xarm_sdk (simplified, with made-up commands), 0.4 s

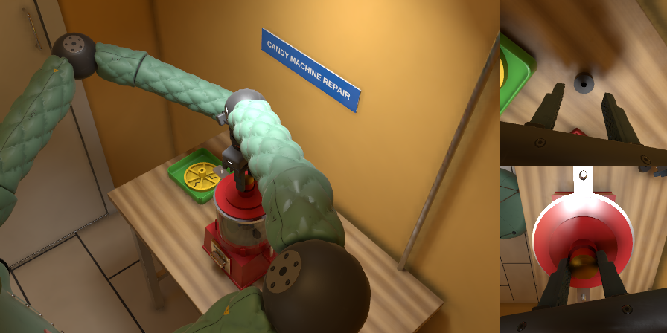R 669 -5 297, 0 0 -100, 97 22 0, 33. L 840 148 71, 0 0 -100, 54 -84 0, 48. Base. Camera 206 -578 1121, 44 53 -73, 77 -63 1
right.set_servo_cartesian([668.6, -5.1, 297.3, 179.9, 0.0, 103.0])
right.set_gripper_position(258)
left.set_servo_cartesian([840.1, 148.2, 70.7, 179.9, -0.1, 32.6])
left.set_gripper_position(374)
base.move(0.0, 0.0, 0.0)

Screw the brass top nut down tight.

right.set_servo_cartesian([668.1, -5.1, 295.6, 180.1, -0.1, 135.6])
right.set_gripper_position(369)
left.set_servo_cartesian([840.2, 148.0, 70.5, 179.9, -0.1, 32.5])
